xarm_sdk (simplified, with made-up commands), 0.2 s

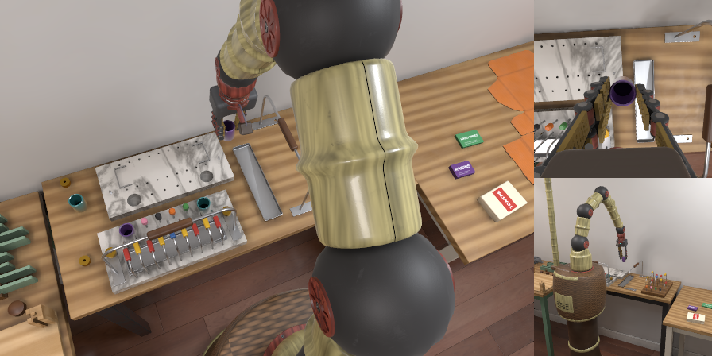R 620 -12 185, 19 0 -98, 9 -100 2, 34. Base. Camera 85 142 1005, 40 -22 -89, -30 -95 10
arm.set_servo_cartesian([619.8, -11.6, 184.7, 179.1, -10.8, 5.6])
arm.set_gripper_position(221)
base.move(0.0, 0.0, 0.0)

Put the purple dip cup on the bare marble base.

arm.set_servo_cartesian([602.8, 30.8, 151.4, 179.4, -11.0, 6.1])
arm.set_gripper_position(191)
base.move(0.2, 0.0, 0.0)
